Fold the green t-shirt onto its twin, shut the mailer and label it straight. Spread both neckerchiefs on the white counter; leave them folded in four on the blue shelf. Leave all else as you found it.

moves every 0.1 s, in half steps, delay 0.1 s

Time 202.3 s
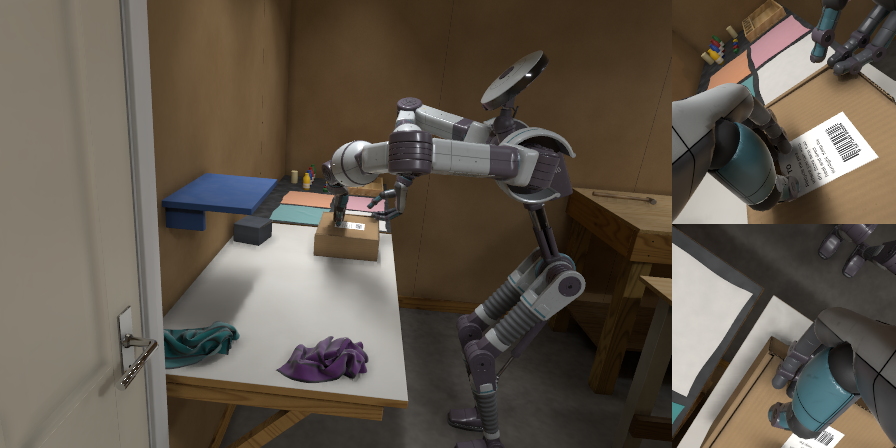C518 R550637711415553507553585496016t520528653i530565654m506564654e588543806 L515639687499600501492501400030t521467653i530417654m506416654e554550563

R500506500
R500506500
R500508500
hold
R498506500
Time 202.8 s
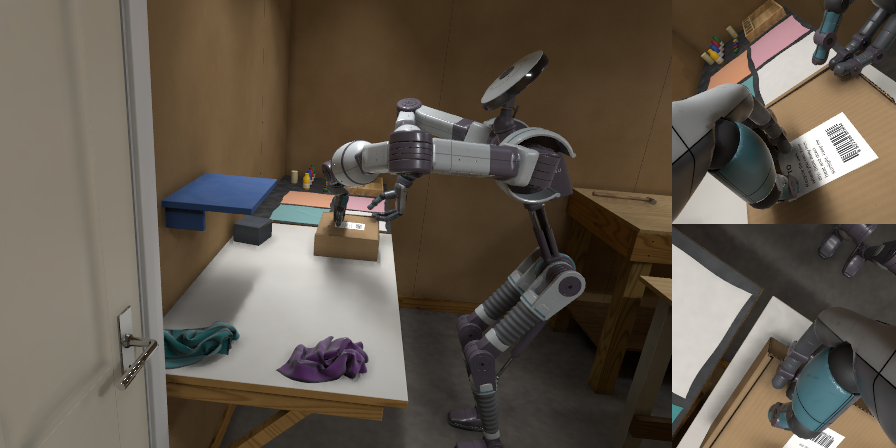C518 R551638711415553507553585496015t520528653i530565654m506561653e588544806 L515639687499600501492501400030t521467653i530417654m506416654e554550563

Rm500503501
hold
hold
R498506500 Lt502500500
hold
Rm500503502
Rm500503502
R496506502
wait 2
Rm500503501
L500508500500498498500
R496506502 L500508502496498498500
R498508502 L502508502494500498500
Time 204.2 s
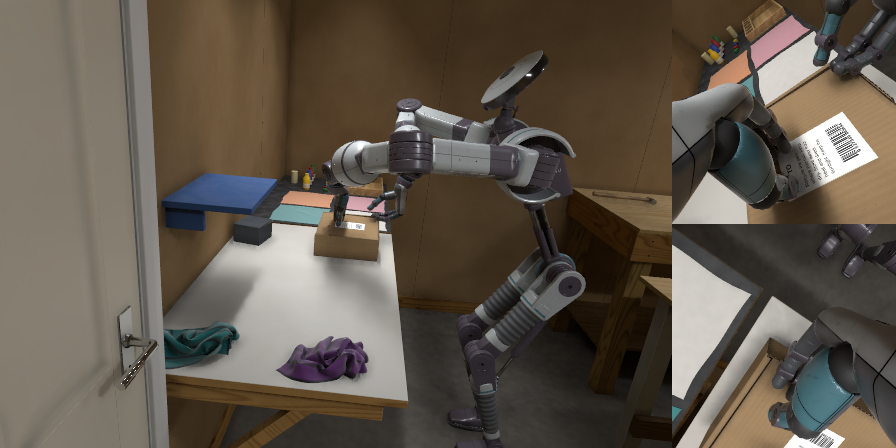C518 R551639711415553506553585496013t520528653i530565654m507558651e588544806 L515639687500600501493501400030t521467653i530417654m506416654e553550563

L502508504494500498500
Rm500503501 L500508502494498498500
Lt499500500
R496506502m500503502 L500508498
R496506502 Li501498501
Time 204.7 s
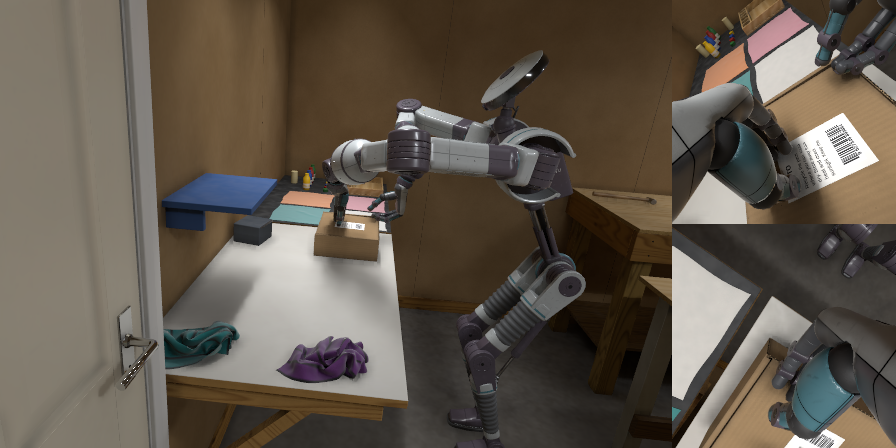C518 R551639711415553506553585496012t520528653i530565654m507556650e588545806 L515639688500600496494496400029t523467653i530418654m506417654e552550565

hold
R496506502m500502501 Li501498501
R496508502 L506510498
L516510499i500497501
Rm500504502 L522508498
L522508498
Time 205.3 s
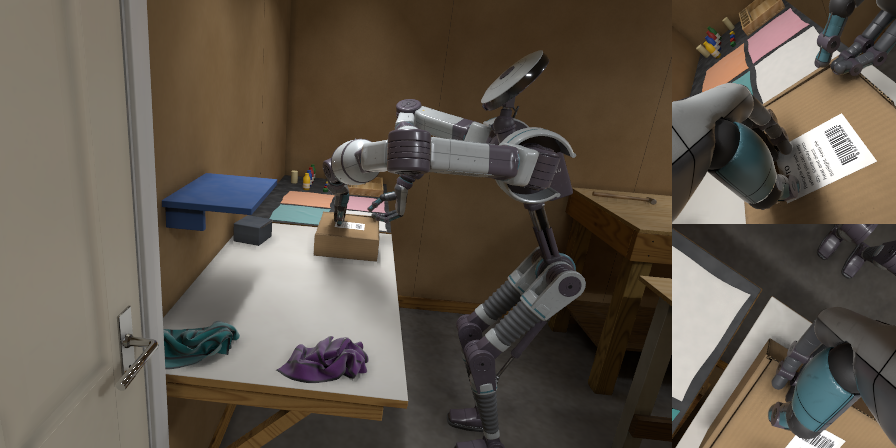C518 R551640711415553506553585496011t520528653i530565654m507553649e588545806 L516639688500600497494497400029t522467653i530418654m506417654e553549565

Rm500503501 L520508498
R496508502 L520508498
Rm500503502 L516508499i500497500
hold
hold
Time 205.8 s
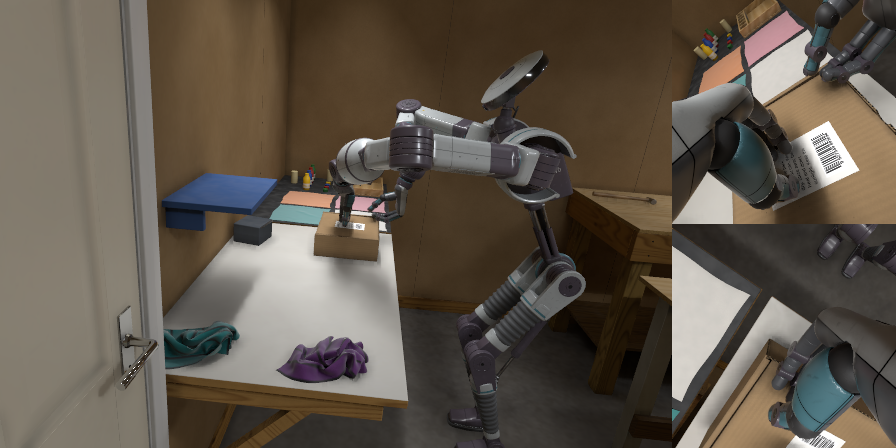C518 R551640711415553506553585496009t520528653i530564654m507552648e588545806 L521639687500600497494497400030t522467653i530417655m506417654e554547563

Li501497501
Rt500501500m500503501 Li501498501
L502508500500502500500
R494508502 L506510498
Rm500503502 L512510497502502500500
L514510497502502500500
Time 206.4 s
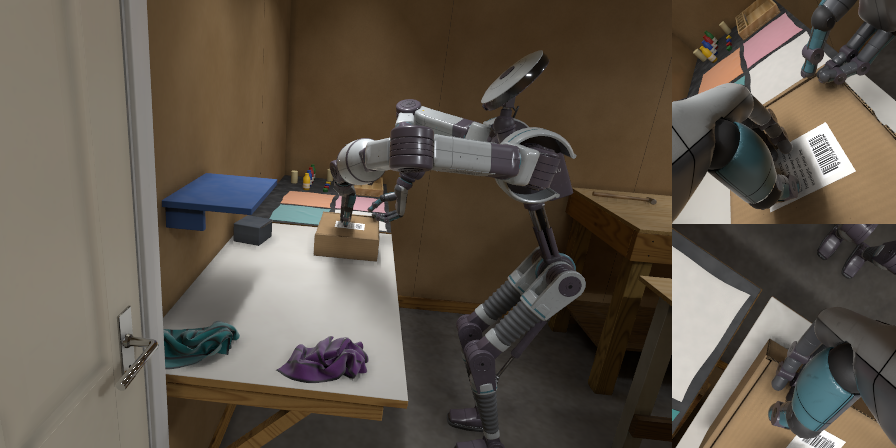C518 R551640711415553506553585496008t520529653i530563653m507551647e588545806 L522639687500600497493497400030t522467653i530416655m506417654e554547563

Rm500502502 L518510497
L520510496500502500500
L522510498
L522510498
L524510498i500499500
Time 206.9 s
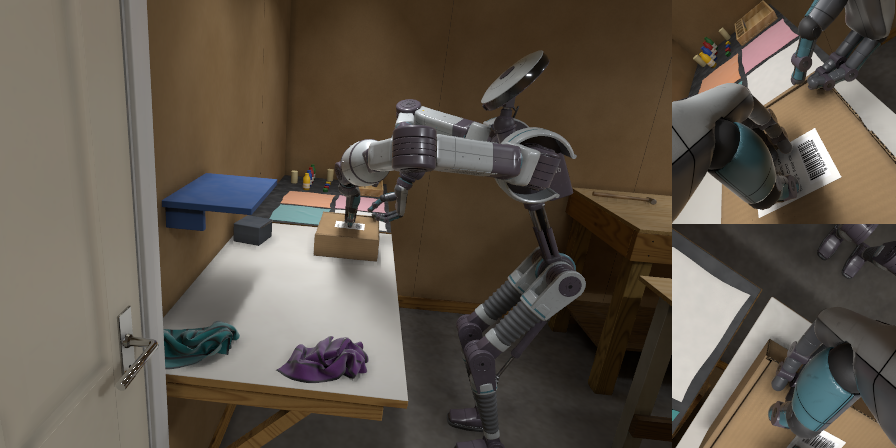C518 R551640711416553506553585496007t520529653i530563653m507551647e588545806 L526639687500600499492499400030t521467653i530416655m506417654e555547561

L524510498
L524510498
L522510498
L522508498
R494508502 L524510498i500499501
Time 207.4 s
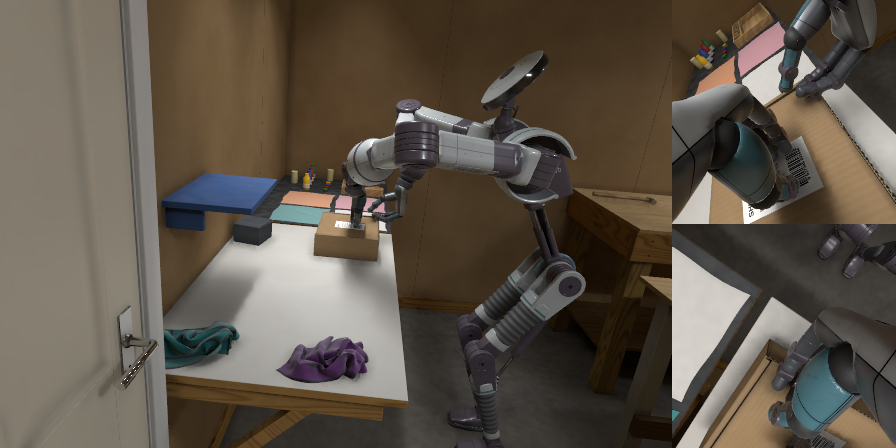C518 R551640711416553507553585496007t520529653i530563653m507551647e588545806 L532639686499600499492499400030t520467653i530416654m506417654e556544560

L522510498
R494506502m500503501 L518510497
Ri500502501 L514510497
L512510499i501499500
R494508502m500503502 L508510499
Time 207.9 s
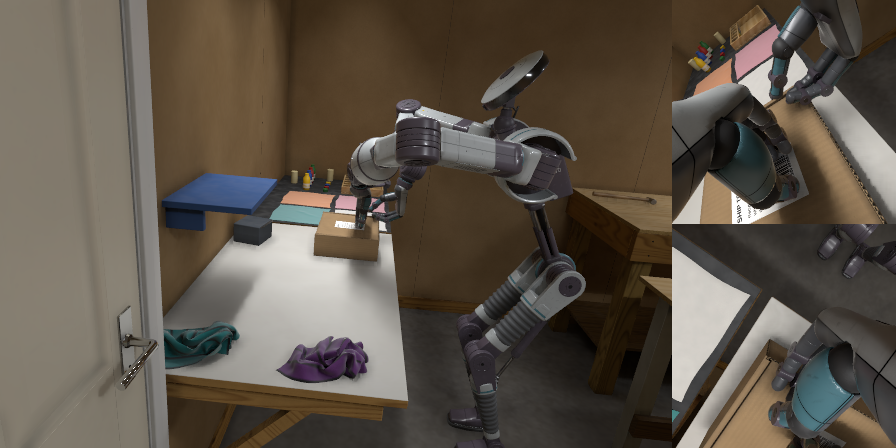C518 R551640711416553507553585496007t520529653i530562653m507550646e588546806 L536639686500600499492499400030t521467653i529417655m506417654e557542559

Lt501501500
Rm500503502 Lt502501500
hold
Lt502501500
hold
Rm500502502
L500508496t500497500i500504500m500504500
L499510492t500496500i500505500m500505500
L497510488m500505500
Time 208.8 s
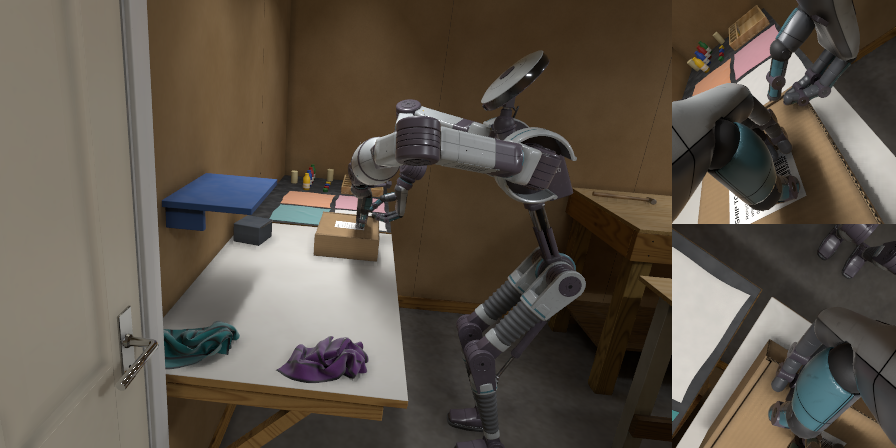C518 R551640711416553506553585496006t520529653i530561653m507549646e588546806 L537640686500600499492499400030t522467653i530417655m506417654e557541559

L495510484498500498500t500497500i500507499m500505500
Rm500503501 L491510485t500497500m500504500
R494508500 L489510489i500505500
L483510493t499498501
L480510496t499502500i499500500
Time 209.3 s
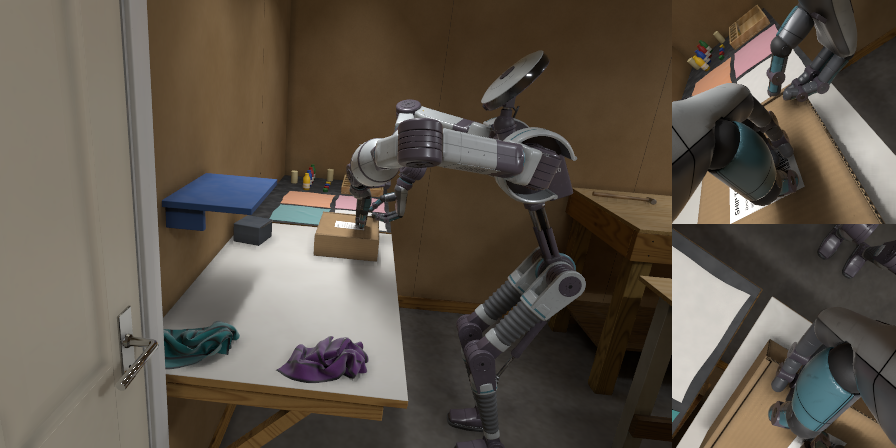C518 R551641711415553507553585496005t520529653i530561653m507549645e588546806 L536640683501600499492499400016t522460653i530423654m506425654e558542557

Ri500503501m500503502 L474512496500498500500t500496499i499504499m500502500
L470510498t500491498i499507498m500504499
L470510498t500489497i500508498m500504499
L470510500m500502499
L474508502t498498500i500501500m500499500
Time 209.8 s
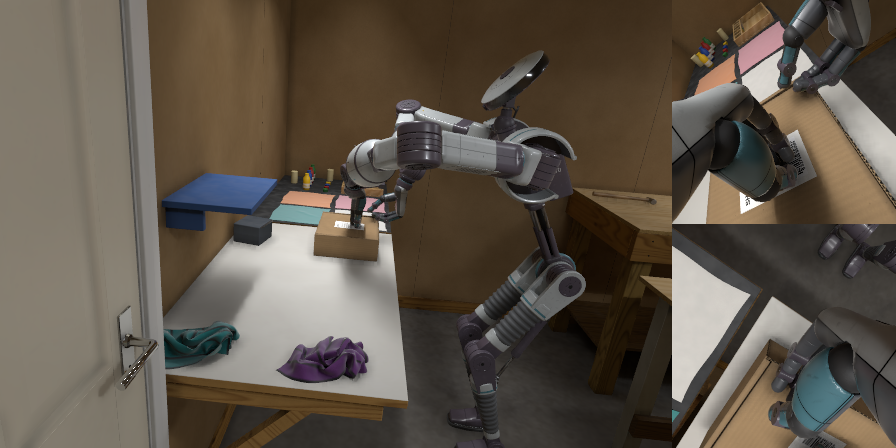C518 R551641711415553507553585496005t520529653i530560653m507548645e587546806 L531640683501600499493500400001t524452651i529431653m506429653e557544557

Ri500503501m500503502 L474508500498500500500t499503501i500498501
L474510500t499504501i500496501m500497501
L472510500t499505501i500496501
L474512500t498505502i500495502m500497502
L472512500t498505502
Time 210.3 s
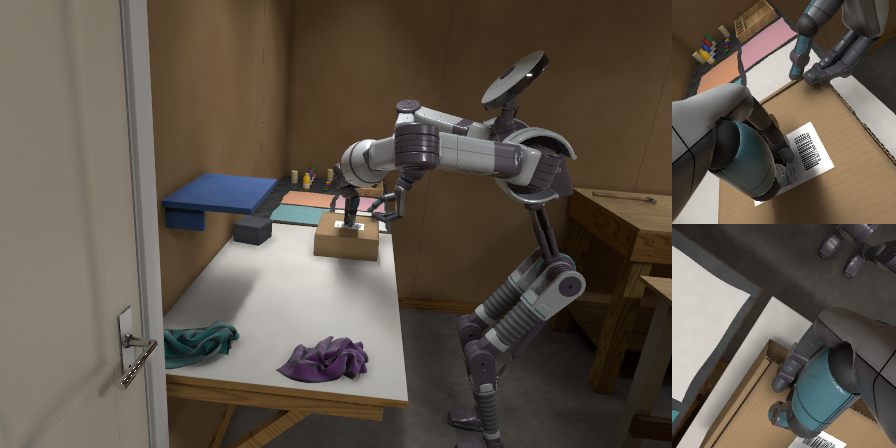C518 R551641711415553507553585496005t520529653i530560652m507548645e587546806 L525640683501600499493499400001t524452651i530431653m506429653e556545559

L472512500
R496508502 L472512500t498504501
L472512500i500497501
L476512500
Ri500503501m500503502 L478512500t498503501
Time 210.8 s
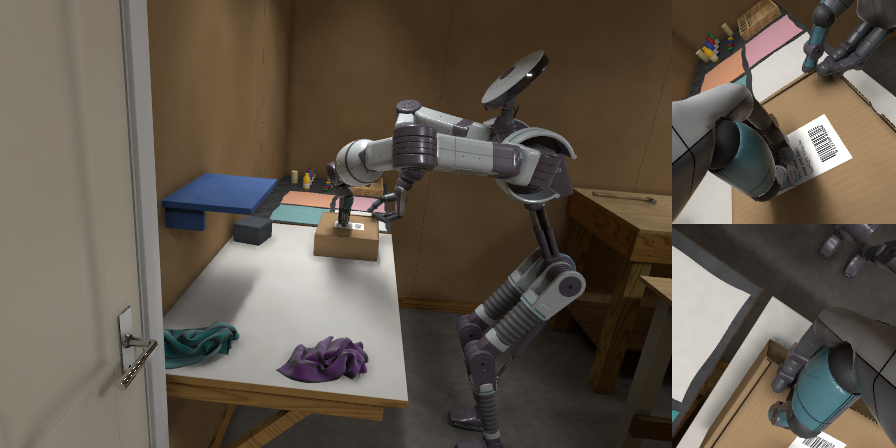C518 R551641711415553507553585496004t520529653i529560652m507547644e587546806 L519639684501600499493499400006t523455652i530429654m506428654e555547561

L480512500
L484512499
L486512499i500497500
Rm500503502 L488510499
hold
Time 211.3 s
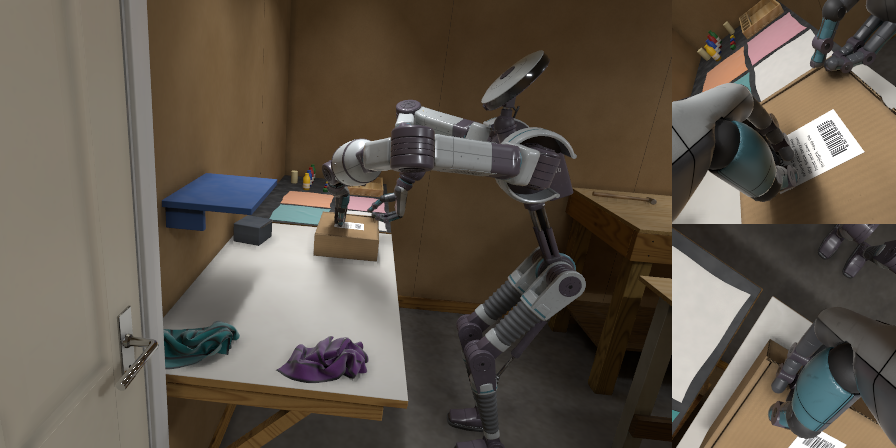C518 R551641711415553507553585496004t520529653i529559652m507547644e587546806 L516639684501600499493499400008t524456653i530428654m506427654e554547563

hold
hold
R496494502
R496482504 L498508498t498503500m500498500
R496472506i500501500m500501500 L498506498
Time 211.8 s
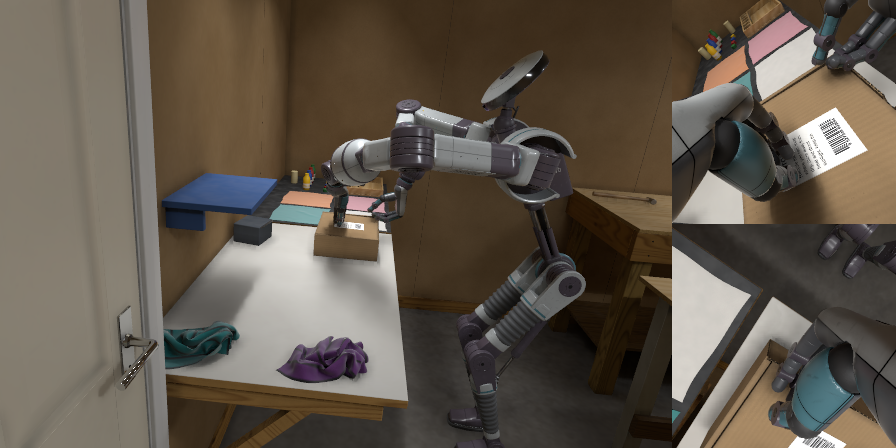C518 R551640711415553507553585496006t520529653i529562653m507549646e588546806 L515639684501600499493499400009t524456653i530426654m506427654e554547563

R498468506500502500500 L498502500
R500470506498506500500 L498500500t498499500i500502500m499500500
R500478504496512500500 L500496500t499495499i500504500m500502500
R498484504494516500500 L500494498t500492498i500505499m500503499
R496484506492520501500 L500492500t500502501i500498501m500499501
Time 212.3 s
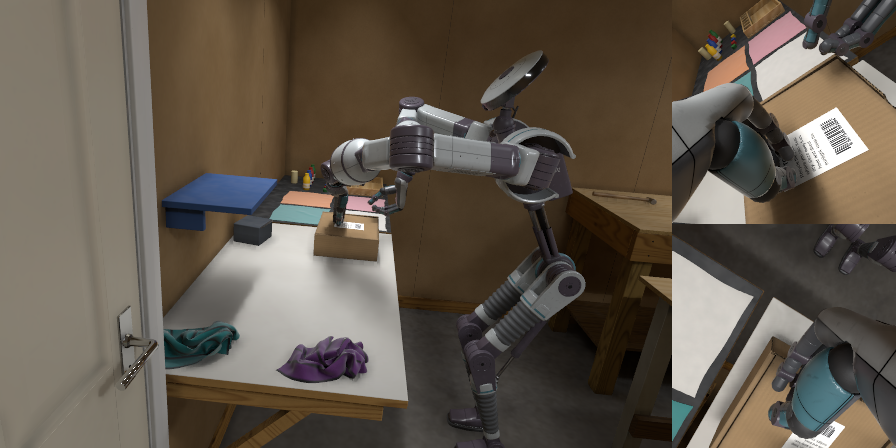C518 R551633713416553510552585492006t520529653i529562653m507550645e591542808 L514638684501600499493499400007t522455652i530429654m506427654e554547563

R496488506492518501500 L500494500i500496501m500498501
R498494502
hold
R500500500t501506501i500506502m500508504
R498498502498502500500t501509501i500517502m499522508 L500498500t500504500i500496500m500496500
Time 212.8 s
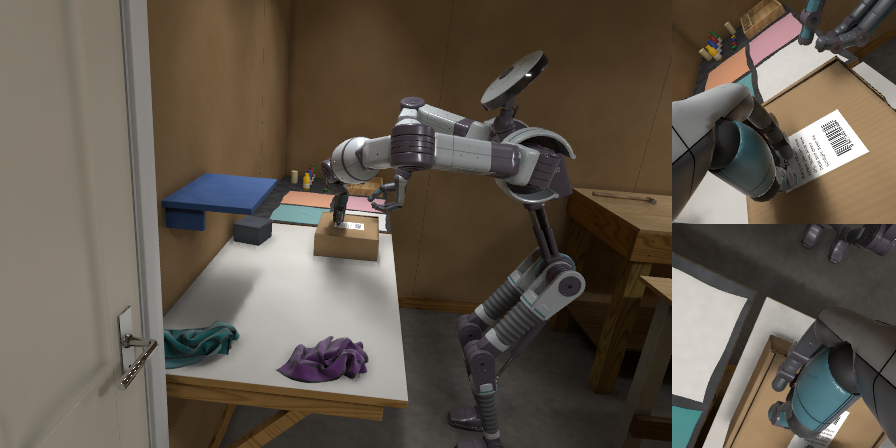C518 R550630714417553516551584483006t520529653i529562653m507550645e592542809 L514637684501600499493499400012t522458653i530426655m506426655e554546562

R498496502498506500500t501504500i500517501m499527507 L500496500t500508500i500493500m500493500
R498496502496510500500t501497500i500517501m499526505 L500494500t500510500i500490500m500490500
R498494502496514500500t500491500i500513500m499519502 L500492498t500511500i500490500m500490500
R496492504494516500500t500489500i500512500m500515501 L500490498t500511500i500489500m500489500
R496490504494518500500t500489500i500511500m500512500 L500488498t500511500i500489500m500489500
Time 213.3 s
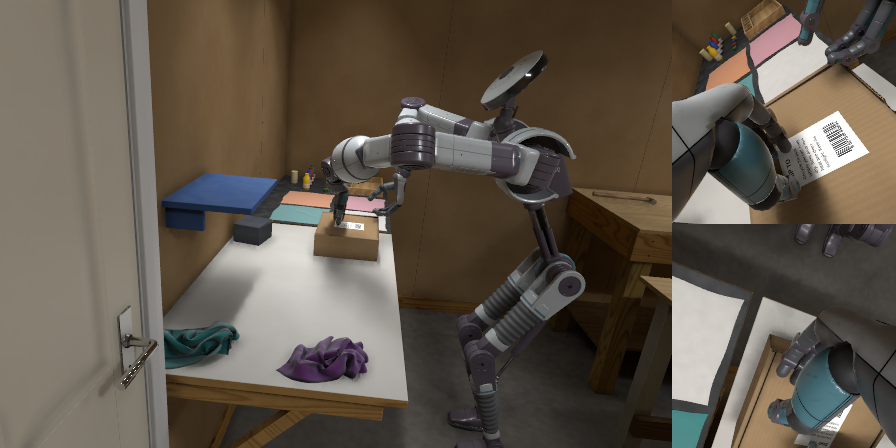C518 R550629715418554522549584477036t521530653i530586654m506586654e593542809 L514636684501600499493499400036t521470653i530414655m506414655e555545562

R496490504492520501500 L500488498t500508500
R496490504490522501500 L500488496
R494490504490524501500 L502486496
R492488507490526501500 L502486496
R492486507490528501500 L500484496
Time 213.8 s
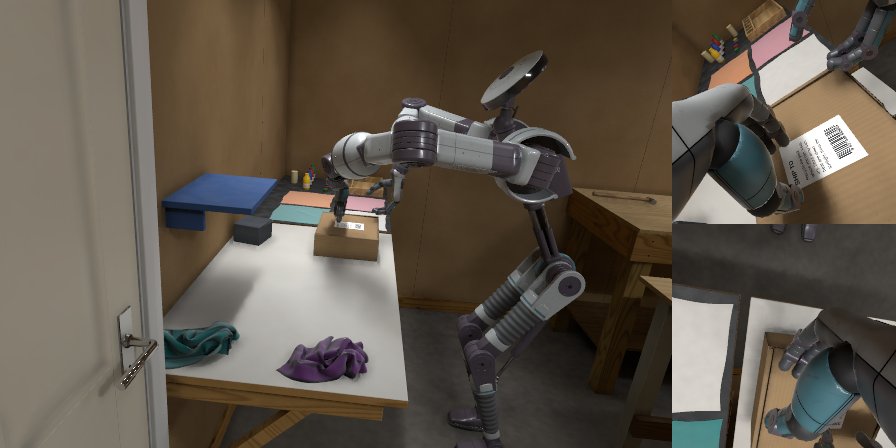C518 R549626717424555533542582461054t521521653i530595655m506596654e594542810 L515632683501600499493499400054t521479653i530404655m506404655e555543561

R494486506488530501500e504494502 L500484494
R492488507488532503500 L502482494
R490486507486534503500 L502482494e505500490
R492486507486536501500 L502484494e505500490
R492486507486538501500 L501486492
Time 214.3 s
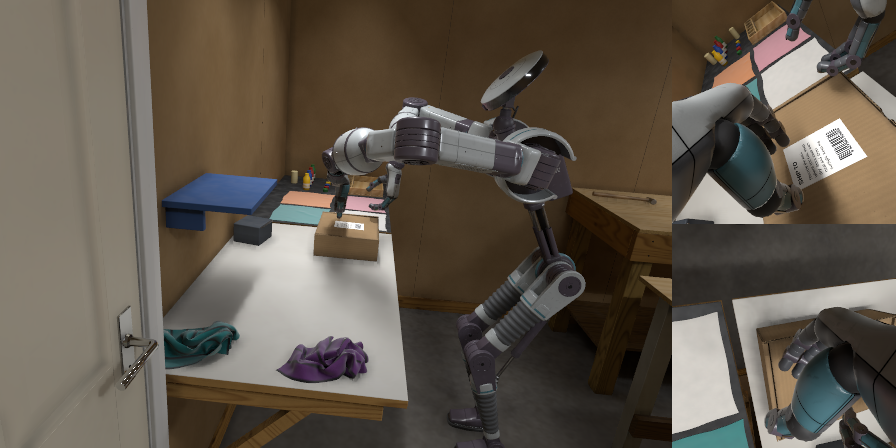C518 R547623719435559548527577441055t521521653i530595655m506596654e595542811 L515628681501600499493499400054t521479653i530404655m506404655e557541559

R490484505486536501500 L499484490
R490486505486536501500 L501488490
R490488507486536501500e506498506 L501486488
R490488507486536501500e506498506 L499486488
R490488507486536501500e506500506 L499486488
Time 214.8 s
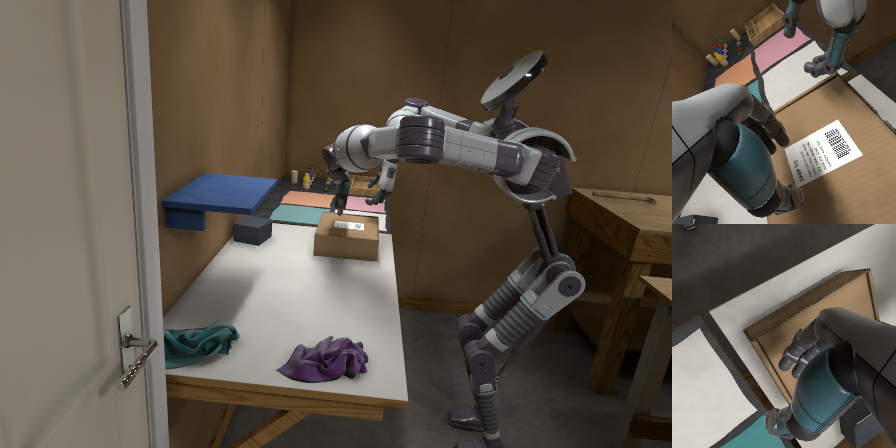C518 R546619721453565559504568427055t521521653i530595655m506596654e596542812 L515624679501600499493499400054t521479653i530404655m506404655e558540557

R492490507486536501500e507504508 L501488488
R490490507486536503500e509502507 L499486486
R490492505486536503500e507502508 L499488486
R492492505486536501500e507502508 L501490486
R492494505486536501500e509504509 L501490486
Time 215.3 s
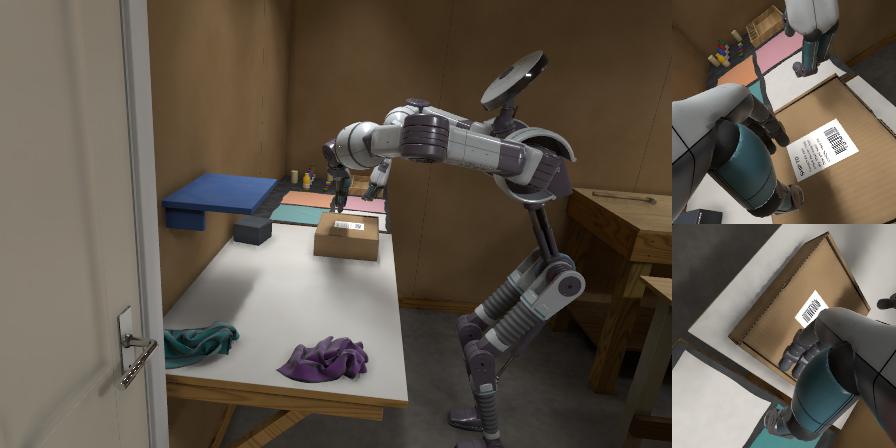C518 R544617723472573563477558422055t521521653i530595655m506596654e598543814 L515621675501600499493499400054t521479653i530404655m506404655e560538554

R492494505490526501500e507502508 L501492490
R496498502 L500496496
R500500500498502502500
hold
hold
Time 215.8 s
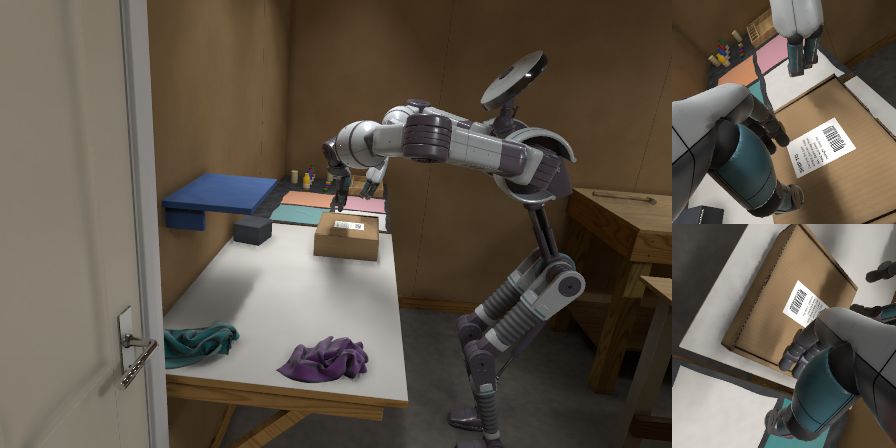C518 R544616723481577561465553423055t521521653i530595655m506596654e599543815 L515619674501600499493499400054t521479653i530404655m506404655e561538552

R496496504494514500500 L502496494
R492494507488530501500 L501492488
R490494507486536501500 L501488484
R492494507486536501500 L501488484
R492494507486536501500e511498507 L501490484
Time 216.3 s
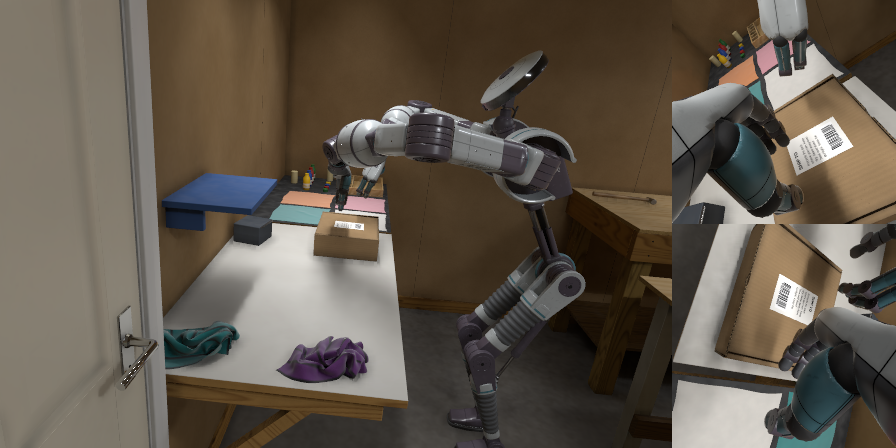C518 R543616724493581558449547428055t521521653i530595655m506596654e600545816 L515617671501600499493499400054t521479653i530404655m506404655e563537551

R492494507486536501500 L503490486
R492496507486536501500 L503490486
R494496506486536501500 L503492484
R494498504486536501500 L503492484e509504485
R496498504486536503500 L503490484e509506485
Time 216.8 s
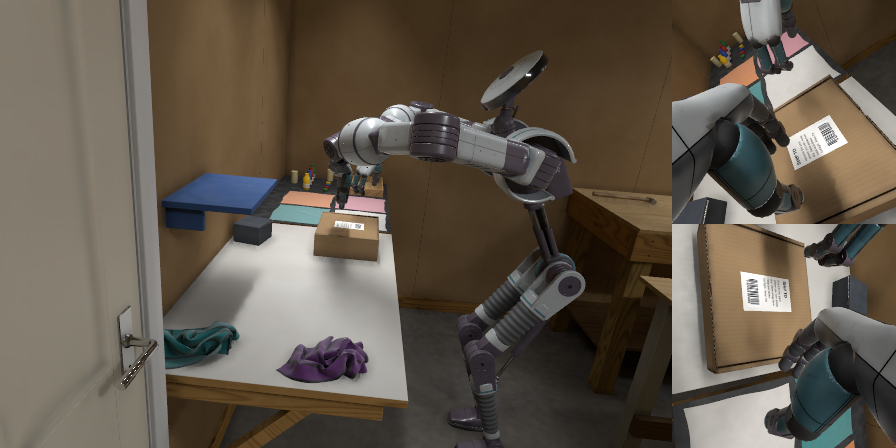C518 R542614725510588546427538443055t521521653i530595655m506596654e603545818 L516615667501600499493499400054t521479653i530404655m506404655e565536547

R496498504484536505500 L503490484
R500500504483534509500 L505494482
R500496504483534511500 L505490484
R502498504485532513500e525508516 L507492483
R500500504485530511500 L505492484
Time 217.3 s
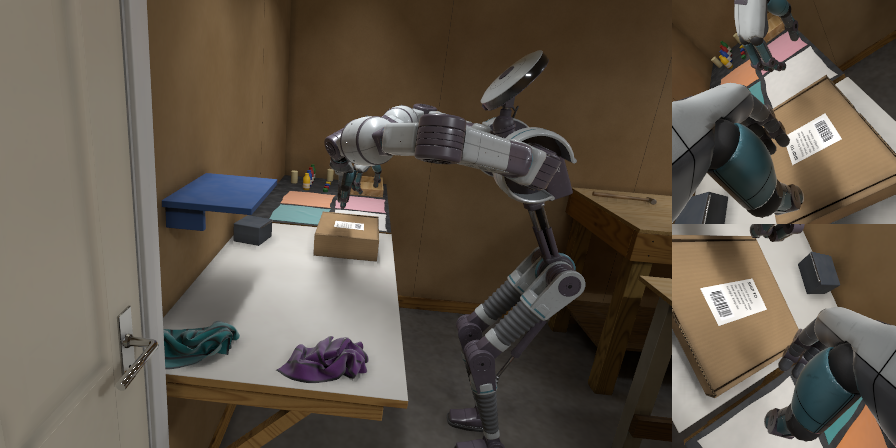C518 R542614726516595528410526465055t521521653i530595655m506596654e608548822 L517612663501600499493499400054t521479653i530404655m506404655e568537543

R500500504485530511500 L503492482
R500500504487528511500 L503492484
R502500504487526509500 L505494486
R502500502489522509500 L505496488
R500500502489520509500e517502509 L503496488
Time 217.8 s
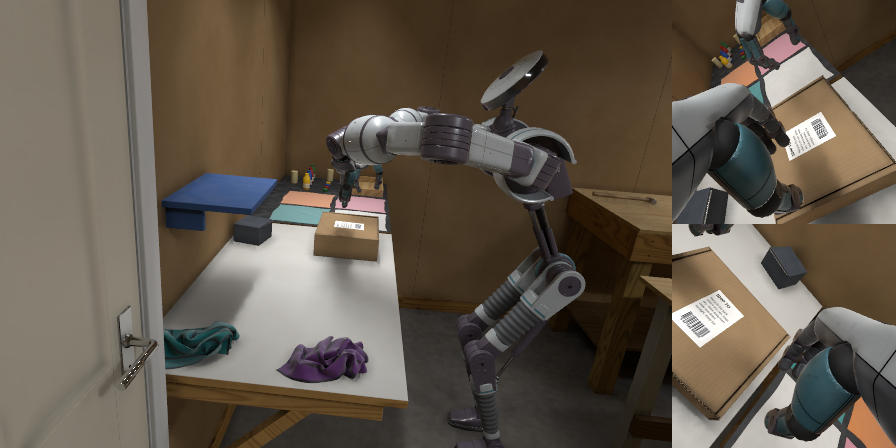C518 R542614726512599512402514487055t521521653i530595655m506596654e614551825 L518611658501600499493499400054t521479653i530404655m506404655e571536540

R500500502490520507500 L503496490
R500500502490518507500 L503496490
R502502502492514505500 L503498492
R502500502494512504500 L503498492
R500500502494512504500 L504498494
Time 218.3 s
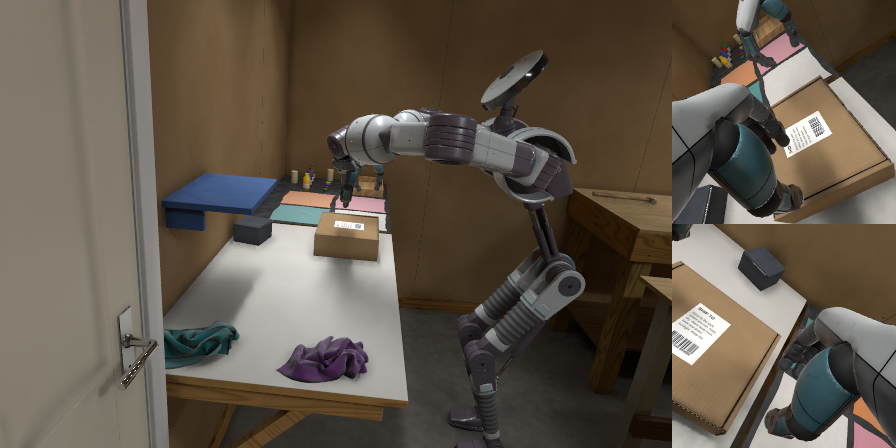C518 R542614726508600502400507502055t521521653i530595655m506596654e618552827 L519610656501600499493499400054t521479653i530404655m506404655e573535538

R500500502496510504500 L502498494
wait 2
R500500500500500500500
hold
R500500500
hold
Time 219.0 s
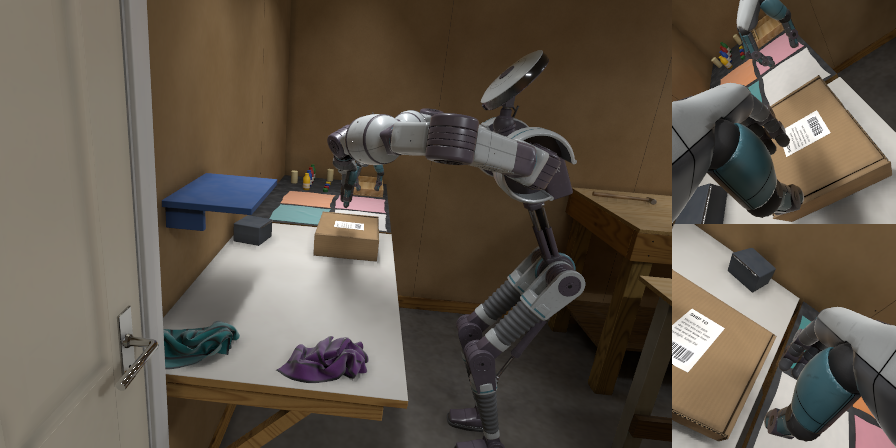C518 R542614726505600500400505507055t521521653i530595655m506596654e619553828 L519609655501600499493499400054t521479653i530404655m506404655e573535537

hold
L500498498
L500496494502500502500
L499494492
L499494492502498502500e510490493
L499492490502498502500e512484493
R500500500 L499492488502498502500e512486493
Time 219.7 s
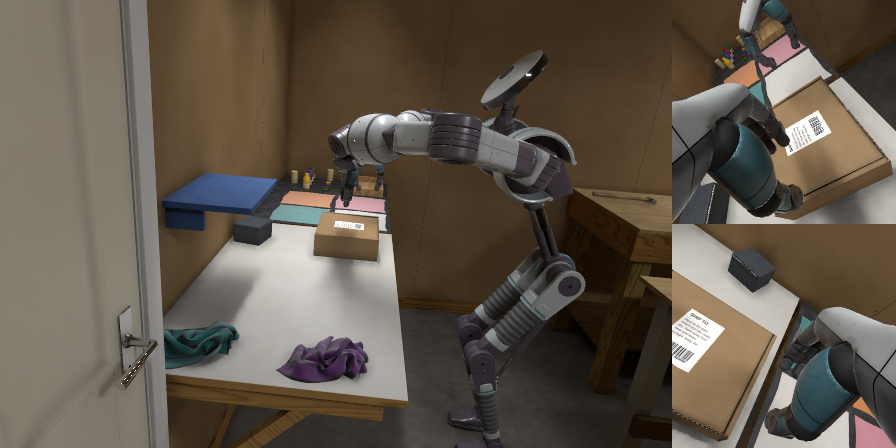C518 R542614726505600500400505507055t521521653i530595655m506596654e619553828 L519608653500600500494500400054t521479653i530404655m506404655e575535535

L499490488504498502500e515486489
L499490486504498502500e517482489
L499488482504498504500e519484487
L499486482506498504500e523480484
L498486480506496504500e525478484
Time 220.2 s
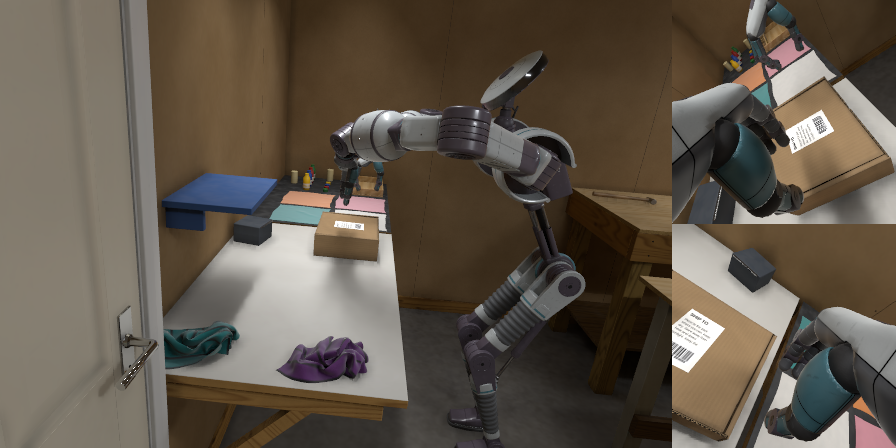C518 R542614726505600500400505507055t521521653i530595655m506596654e618554828 L518605650497600504495504400054t521479653i530404655m506404655e579531533

L496484478506496504500e525480484
L496482476506496504500e525484484
L496482474508496503500e531482480
L496482474508494505500e533478481
L496478472508492505500e535476481
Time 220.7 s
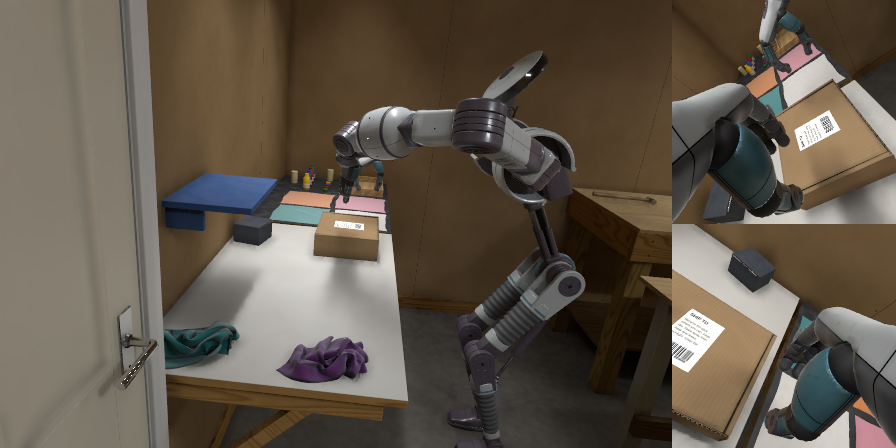C518 R542614726505600500400505507055t521521653i530595655m506596654e618554828 L517601644493599511499511401054t521479653i530404655m506404655e586526528

L496478470508492505500e537480479
L496476468509492507500e539480479
L495478466511492507500e541480479
L493476464511490509500e544482477
L493478464511488509500e544488477
